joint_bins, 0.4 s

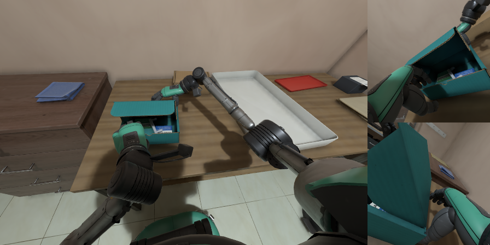R joints 58 22 -35 67 88 -75 -56, 591 -52 870, -4 31 -95, 22 93 30, 90, tips 15 -6 124, 21 99 125, 4 99 125, -13 100 121, -27 97 106. L joints 22 17 -57 141 -39 -105 52, 394 50 926, 42 8 -91, -89 -18 -42, 47, tips 15 -16 125, 21 -77 125, 4 -80 125, -12 -78 122, -27 -81 109. Torso joints 224. Base. Head -14 40. Camera 146 -21 1271, 64 -19 -75, -24 -97 4

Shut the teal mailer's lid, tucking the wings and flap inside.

128 127 127 127 127 129 128 239 128 128 128 128 128 128 128 128 128 128 128 128 128 128 128 129 74 124 127 77 103 81 120 128 134 128 128 125 128 128 128 128 128 128 128 128 128 128 129 128 128 128 128 128
